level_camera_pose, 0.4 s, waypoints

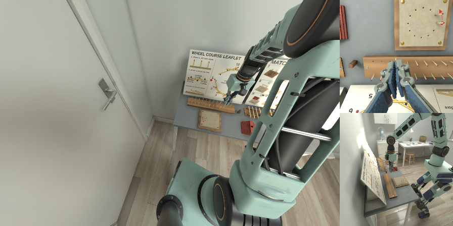R 338 529 421, 1 100 1, -100 1 -2, 1. Camera 647, 0 84 54, 100 0 0
R584632355501600501400501498001

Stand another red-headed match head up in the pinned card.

R566632341500600500418500443000
